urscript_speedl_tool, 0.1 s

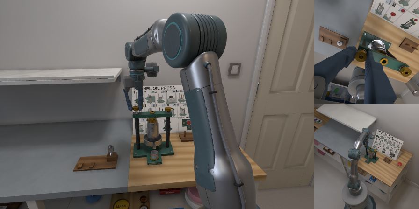R -88 277 711, 1 100 0, 98 -1 22, 28. Base. Camera 515, 0 35 94, 100 1 0

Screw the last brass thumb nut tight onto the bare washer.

speedl(in_tool([-0.002, 0.001, 0.013, 0.00, 0.00, 0.00]), a=5)
rq_move(204)
set_base([0.000, 0.000, 0.00])
